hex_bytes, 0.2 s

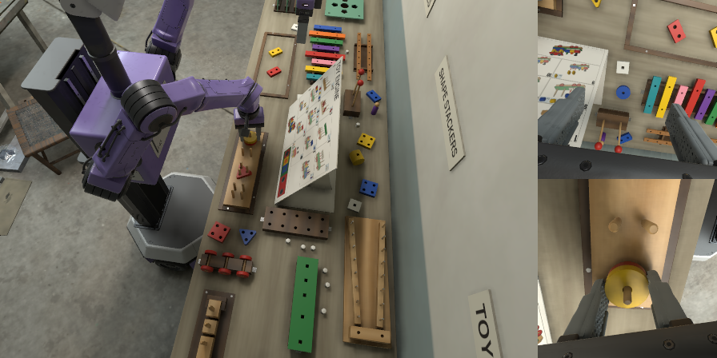R -58 904 689, -1 100 1, -99 0 -11, 46. L 113 647 919, 0 100 0, 14 0 99, 94. Base. Camera 950, 1 87 50, 100 -1 0

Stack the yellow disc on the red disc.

80080080080080080059A800800800800800800000800800800
